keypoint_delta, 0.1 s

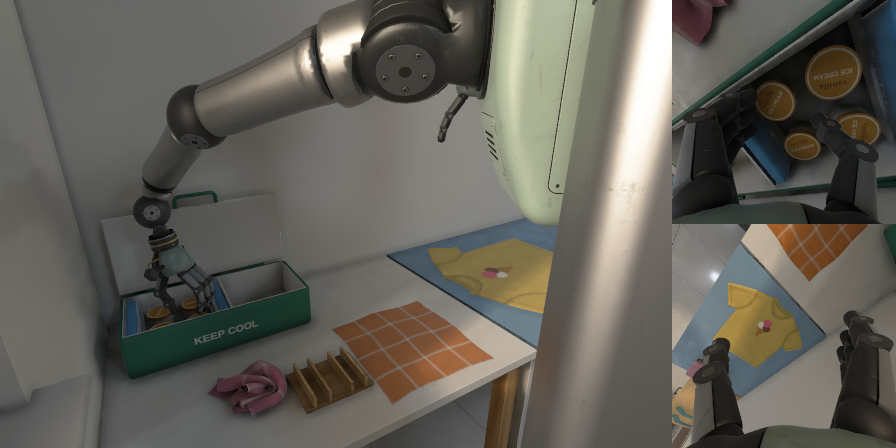R 324 113 918, 0 100 0, -98 0 22, 126, tips 0 -75 145, 23 74 147, 0 74 147, -23 74 147. L -364 466 771, 21 98 -8, -97 21 13, 66, tips 0 41 145, 23 -38 147, 0 -42 147, -23 -40 147. Base. Camera 573, -1 34 94, 100 3 0

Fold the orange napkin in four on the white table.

R500500499 L500464499501498499493502504t500499500i500499500m500500500r500500500 B500500500
